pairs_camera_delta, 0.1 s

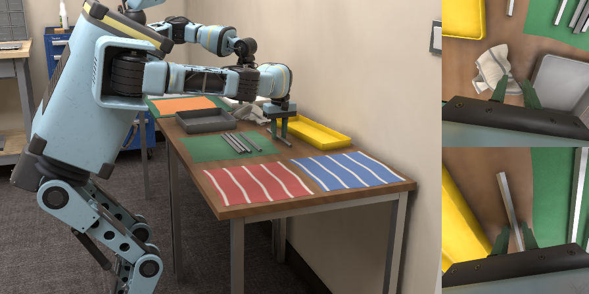R 209 -41 1846, 1 94 34, -95 12 -30, 27. L 97 -182 2007, 2 94 34, -95 12 -27, 31. Base. Camera 1381, -1 -94 -34

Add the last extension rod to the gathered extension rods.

R: position x=+0 y=+4 z=+1 | L: position x=+0 y=+0 z=+0
